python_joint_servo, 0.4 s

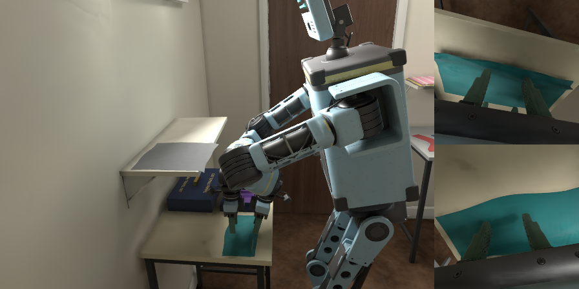R joints 70 -4 -94 68 -119 77 77, 393 86 38, 0 1 -100, -1 -100 -1, 49. L joints 86 19 -126 115 -140 69 -63, 307 81 37, 26 1 -97, 0 100 1, 50. Torso joints 500. Base. Camera 230 1091 751, 18 -92 -35, -98 -17 -8
right.servo_j([1.222, -0.073, -1.640, 1.184, -2.078, 1.345, 1.342])
right.gripper.move(0.049)
left.servo_j([1.494, 0.324, -2.202, 2.014, -2.448, 1.205, -1.100])
left.gripper.move(0.050)
torso.move(0.500)
base.move(0.000, 0.000, 0.000)

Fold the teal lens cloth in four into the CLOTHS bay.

right.servo_j([1.211, -0.078, -1.645, 1.154, -2.082, 1.326, 1.325])
left.servo_j([1.480, 0.320, -2.207, 1.991, -2.457, 1.193, -1.103])
